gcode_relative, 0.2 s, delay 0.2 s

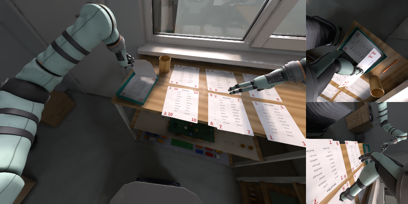R 560 -330 128, 37 6 -93, -18 98 0, 81, tips 13 -19 98, 17 97 99, 3 99 100. L 670 160 187, 81 -31 -50, 51 -3 86, 0, tips 13 -36 105, 14 -45 106, 6 -37 57. Base. Head 6 36. Camera 235 8 453, 59 9 -80, 10 -99 -3

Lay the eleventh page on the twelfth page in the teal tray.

T2 G91 G1 X-17.6 Y6.4 Z-36.9 A-0.4 B0.8 C0.0 S0.0
